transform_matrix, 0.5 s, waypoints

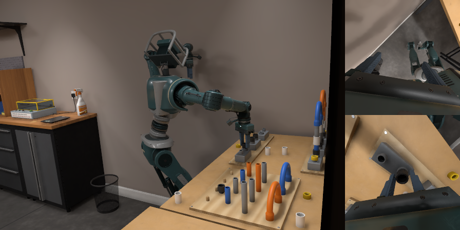R 315 -404 70, 0 -1 -100, -4 100 -1, 39. L 302 269 412, 0 -1 -100, -27 -96 1, 110. Base. Camera -539 -1703 585, 32 92 -21, 94 -34 -8
right matrix: -0.999 -0.038 -0.003 0.315 -0.038 0.999 -0.007 -0.404 0.003 -0.007 -1.000 0.070; gripper: 0.039
left matrix: 0.962 -0.272 -0.001 0.302 -0.272 -0.962 -0.007 0.269 0.001 0.007 -1.000 0.412; gripper: 0.110
base: 0.000 0.000 0.000

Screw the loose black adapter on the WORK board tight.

right matrix: -0.984 -0.181 -0.002 0.315 -0.181 0.984 -0.008 -0.404 0.004 -0.007 -1.000 0.070; gripper: 0.000
left matrix: 0.962 -0.272 -0.001 0.302 -0.272 -0.962 -0.007 0.270 0.001 0.007 -1.000 0.412
